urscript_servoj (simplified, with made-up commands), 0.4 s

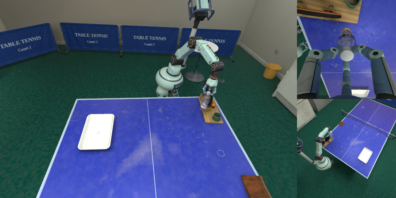R joints 19 26 71 3 75 45, 528 -174 315, 0 1 -100, 44 -90 -1, 24, tips 0 -19 145, 18 11 146, -18 10 146. Torso joints 253. Base. Camera 1081 -1286 1178, -59 48 -65, 61 79 3
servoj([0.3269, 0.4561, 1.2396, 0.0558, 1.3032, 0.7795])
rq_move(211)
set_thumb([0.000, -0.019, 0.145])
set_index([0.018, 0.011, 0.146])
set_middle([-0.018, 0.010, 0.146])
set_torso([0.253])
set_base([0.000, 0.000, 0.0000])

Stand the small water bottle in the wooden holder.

servoj([0.2411, 0.6982, 0.8386, 0.0375, 1.4506, 0.8912])
rq_move(238)
set_thumb([0.001, -0.003, 0.137])
set_index([-0.005, -0.004, 0.131])
set_middle([0.002, 0.000, 0.135])
set_base([0.000, 0.000, -0.0001])
